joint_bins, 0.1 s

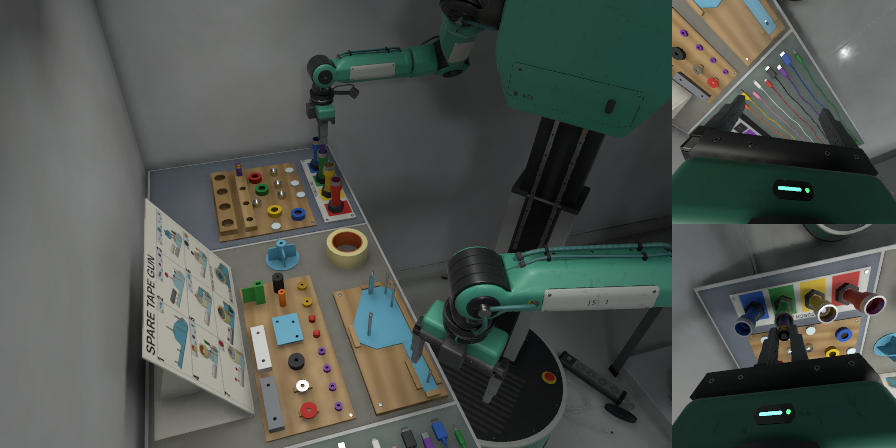R joints -48 17 57 112 47 -91 0, 72 -632 156, 0 0 -100, 64 76 0, 17. L joints 72 15 -87 73 74 -83 59, 651 31 253, 0 0 -100, 0 100 0, 110. Torso joints 931. Base. Camera 1105 118 929, -62 -42 -66, -57 82 1

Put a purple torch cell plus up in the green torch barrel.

129 128 127 127 127 129 128 25 128 128 128 128 128 128 128 255 128 128 128 128
